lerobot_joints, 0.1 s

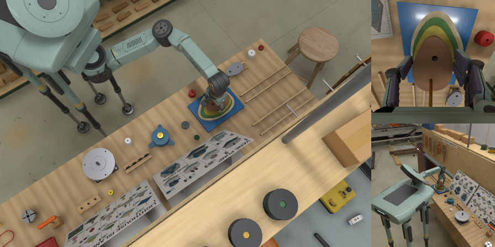R joints -50 108 84 79 76 100 84, 796 91 103, 2 6 -100, -90 43 1, 78. Torso joints 606. Base. Camera 880 -466 1412, -12 29 -95, 91 41 1
{"j1.pos": -49.5, "j2.pos": 108.2, "j3.pos": 83.7, "j4.pos": 79.2, "j5.pos": 76.4, "j6.pos": 100.0, "j7.pos": 84.0, "grip.pos": 65, "t1.pos": 606.1, "forward.pos": 0.0, "left.pos": 0.0, "turn_left.pos": 0.0}

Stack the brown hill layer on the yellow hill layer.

{"j1.pos": -49.7, "j2.pos": 107.7, "j3.pos": 84.1, "j4.pos": 79.8, "j5.pos": 76.8, "j6.pos": 99.3, "j7.pos": 83.7, "grip.pos": 56, "t1.pos": 606.1, "forward.pos": 0.2, "left.pos": 0.2, "turn_left.pos": 0.0}
